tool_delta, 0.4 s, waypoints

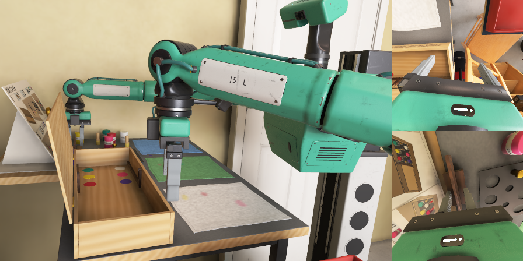R -442 305 1137, 0 100 0, 94 0 33, 30. L -34 200 526, 0 100 0, 14 0 -99, 110. Base. Camera 351, 1 20 98, 100 -6 0

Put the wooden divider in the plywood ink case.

R500500500500500500470 L500500500500500500500 B500500500
